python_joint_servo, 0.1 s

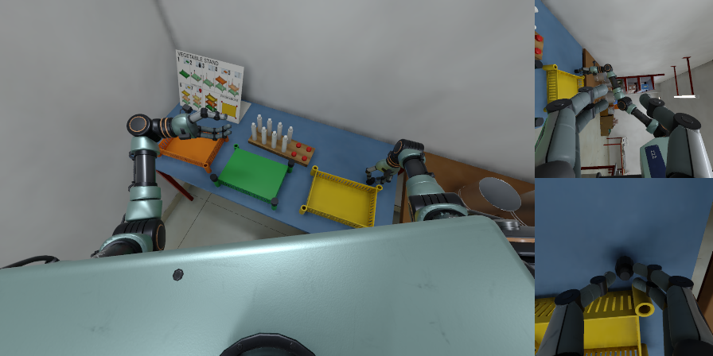R joints 20 36 45 35 -73 94, 449 -567 50, 0 0 -100, -50 -87 0, 23, tips 0 -20 145, 12 20 146, -12 20 146. L joints 21 12 85 102 -91 99, 522 81 416, -1 -100 0, -13 1 99, 44, tips 0 31 146, 12 -30 147, -12 -30 146. Torso joints 826. Base. Camera 117 -8 827, 45 -5 -89, -11 -99 0
right.servo_j([0.350, 0.623, 0.790, 0.611, -1.272, 1.647])
right.gripper.move(0.023)
right.move_thumb(0.000, -0.020, 0.145)
right.move_index(0.012, 0.020, 0.146)
right.move_middle(-0.012, 0.020, 0.146)
left.servo_j([0.369, 0.209, 1.490, 1.787, -1.597, 1.727])
left.gripper.move(0.044)
left.move_thumb(0.000, 0.031, 0.146)
left.move_index(0.012, -0.030, 0.147)
left.move_middle(-0.012, -0.030, 0.146)
torso.move(0.826)
base.move(0.000, 0.000, 0.000)

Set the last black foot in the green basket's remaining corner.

right.servo_j([0.362, 0.615, 0.764, 0.602, -1.256, 1.638])
right.gripper.move(0.021)
right.move_thumb(0.000, -0.018, 0.144)
right.move_index(0.012, 0.019, 0.146)
right.move_middle(-0.012, 0.018, 0.146)
